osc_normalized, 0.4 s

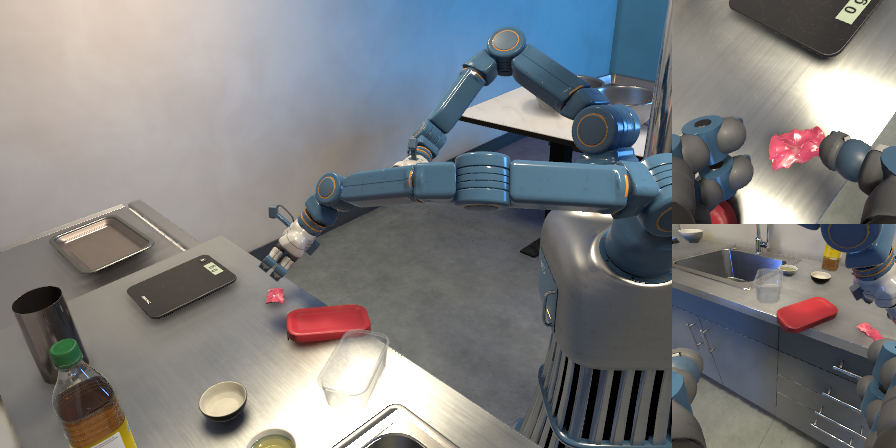R 498 -65 162, 29 92 -26, 95 -31 0, 110, tips 0 -67 116, 15 66 117, -15 66 117. L 783 109 90, 69 9 -71, -5 -98 -18, 44, tips 0 34 108, 15 -33 109, -15 -32 109. Camera 477 1164 751, 14 -87 -47, -99 -10 -10

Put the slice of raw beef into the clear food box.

[0.000, 0.000, 0.000, 0.000, 0.000, 0.000, -0.92, 0.000, 0.000, 0.000, 0.000, 0.000, 0.000, 0.000, 0.000, 0.000, 0.078, 0.010, -0.278, 0.001, 0.022, 0.012, 0.22, 0.000, 0.000, 0.000, 0.000, 0.000, 0.000, 0.000, 0.000, 0.000]
